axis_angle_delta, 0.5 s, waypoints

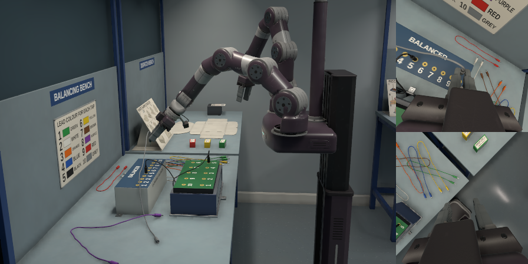R 242 -452 330, 21 -14 -97, -58 -82 -1, 50. L 628 -36 228, 66 7 -75, 28 -94 16, 10. Base. Camera 207 1727 696, 12 -96 -24, -99 -12 -2

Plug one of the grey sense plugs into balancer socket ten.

right position: 0.0 0.0 0.0
left position: -1.2 -3.2 -6.2; rotation: 0.40 0.02 -0.92 18.3; gripper: 0.0
